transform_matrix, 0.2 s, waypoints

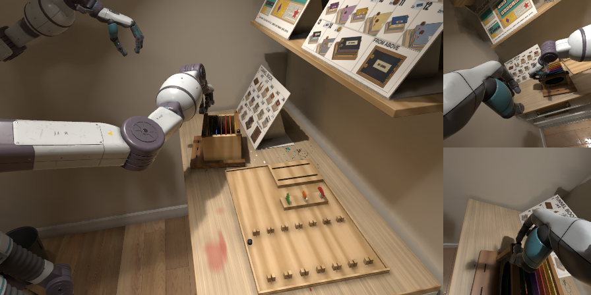R 848 271 170, 5 2 -100, 74 67 5, 2, tips 25 42 133, 28 71 135, 9 56 78. L 588 394 463, 11 -1 -99, -99 11 -11, 30, tips 21 -33 153, 30 -83 155, 6 -83 155. Base. Camera 408 -855 746, 34 77 -54, 90 -44 -5
right matrix: -0.675 0.736 0.046 0.848 0.738 0.675 0.021 0.271 -0.016 0.048 -0.999 0.170; gripper: 0.002; thumb: 0.025 0.042 0.133; index: 0.028 0.071 0.135; middle: 0.009 0.056 0.078
left matrix: -0.114 -0.987 0.111 0.588 -0.993 0.114 -0.008 0.394 -0.004 -0.111 -0.994 0.463; gripper: 0.030; thumb: 0.021 -0.033 0.153; index: 0.030 -0.083 0.155; middle: 0.006 -0.083 0.155
base: 0.000 0.000 0.000

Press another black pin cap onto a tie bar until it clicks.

right matrix: -0.678 0.734 0.045 0.847 0.735 0.677 0.031 0.270 -0.008 0.054 -0.999 0.161; gripper: 0.000; thumb: 0.025 0.046 0.132; index: 0.028 0.067 0.133; middle: 0.009 0.055 0.079
left matrix: -0.113 -0.987 0.110 0.587 -0.994 0.113 -0.005 0.393 -0.007 -0.110 -0.994 0.463; gripper: 0.029
base: 0.001 0.000 -0.001
